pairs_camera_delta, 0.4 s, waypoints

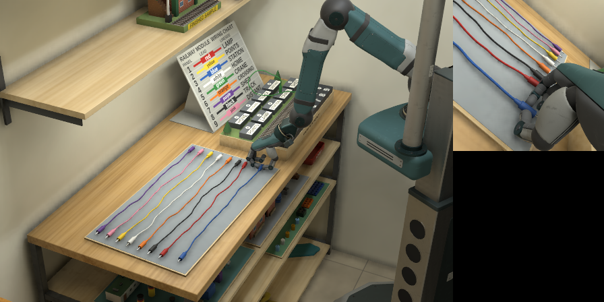R 113 61 2354, -6 91 41, -93 -20 32, 2, tips 18 33 106, 18 57 108, 6 43 72. Base. Camera 2102, 0 -85 -52

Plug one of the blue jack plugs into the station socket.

position x=-1 y=-1 z=+3 rotation rx=+15.2 ry=-16.8 rz=-13.5 grip=-2 thumb thumb_x=+0 thumb_y=+1 thumb_z=+0 index index_x=+0 index_y=-2 index_z=+0 middle middle_x=+0 middle_y=+0 middle_z=-1 | base forward=+0 left=+0 turn_left=+0.0
